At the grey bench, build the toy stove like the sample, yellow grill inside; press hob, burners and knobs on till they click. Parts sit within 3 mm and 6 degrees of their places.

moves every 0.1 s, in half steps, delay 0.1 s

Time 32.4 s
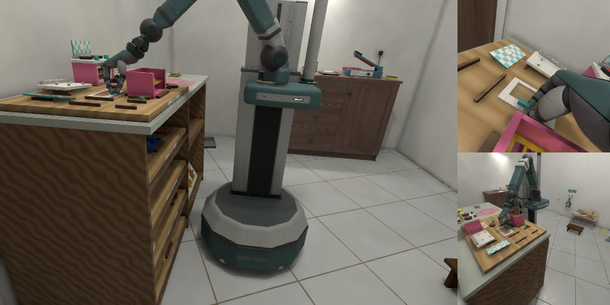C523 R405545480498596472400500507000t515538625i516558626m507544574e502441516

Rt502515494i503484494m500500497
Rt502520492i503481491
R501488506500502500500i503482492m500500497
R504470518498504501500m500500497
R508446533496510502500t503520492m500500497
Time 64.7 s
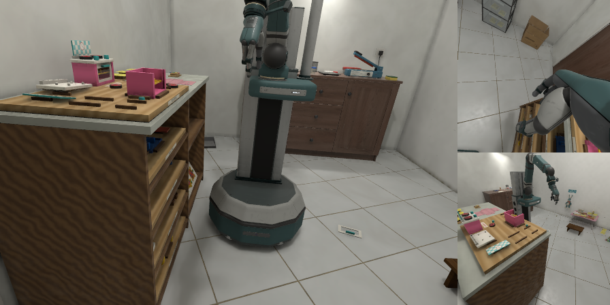C523 R523519450516597519458524412041t515508624i515585626m506544574e548431546

R639558440493472499500
R642560450495474498500
R644564459495474498500
R644564468495474498500
R645566477495474498500
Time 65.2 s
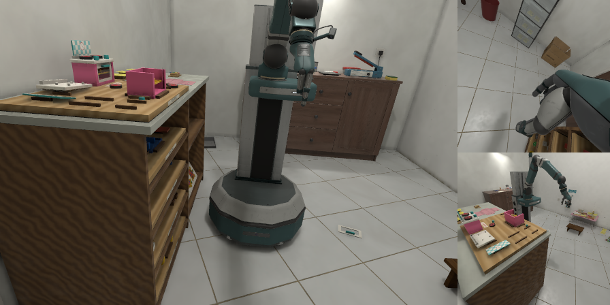C523 R559535435512598518482520404041t515508624i515585626m506544574e555436532

R647568485495476498500
R645568496494476496500
R645568505494476496500
R643570515494476496500
R642572524494476496500
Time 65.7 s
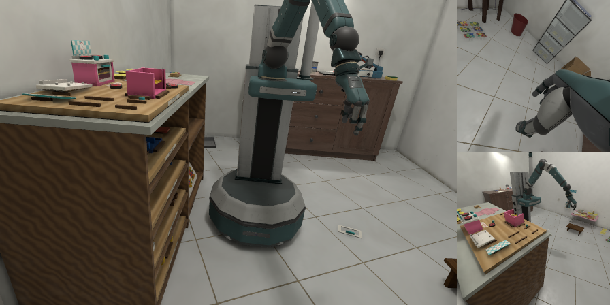C523 R595552432510598517505516401041t515508624i515585626m506544574e568444521

R640572534496476495500
R635572542497476497500
R633572552496476495500
R630570560496476495500
R625570569496476495500
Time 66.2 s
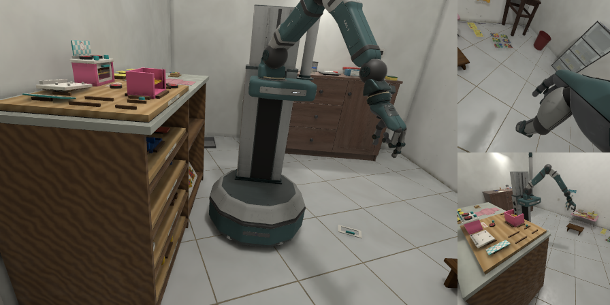C523 R631571441509598515528512405041t515508624i515585626m506544574e585454515

R620572578498476495500
R615570584498478495500
R609568591498476495500
R604568600498476495500
R598568605498476495500
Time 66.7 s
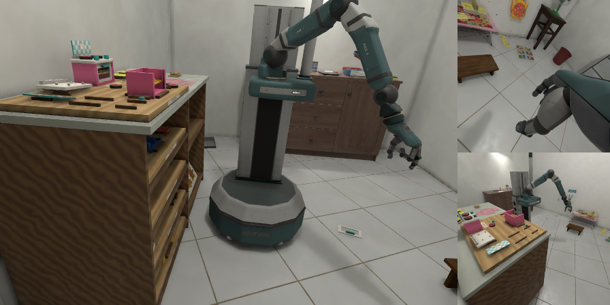C523 R661590461509599514549508413041t515508624i515585626m506544574e604466518

R589566611498476495500
R584564618498476495500
R577560623500476496500
R571560628500476496500
R562558634500476496500
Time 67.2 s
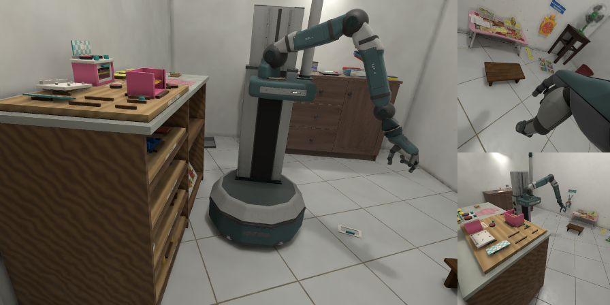C523 R684607491509598515567505426041t515508624i515585626m506544574e621478527

R554554636500476496500
R545550640500476496500
R538548643500474496500
R531546648500474496500
R524542647502474495500
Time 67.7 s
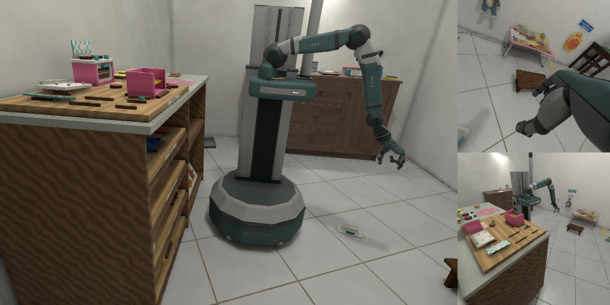C523 R697621527509598517583502444041t515508624i515585626m506544574e633489543

R517534631501478497500
R510526610501482497500
R505516583501486497500
R501510561502490499500
R501506532
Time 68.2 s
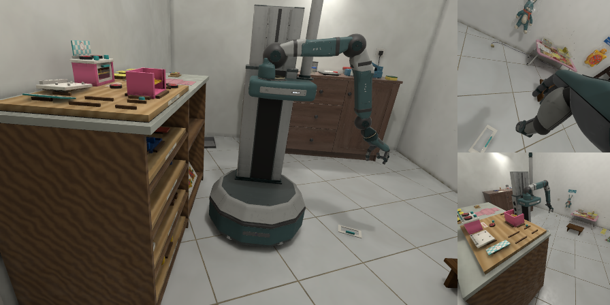C523 R701630558508598519592500461041t515508624i515585626m506544574e639496560

R501502513
hold
hold
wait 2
R500500500
R500506500e500506500
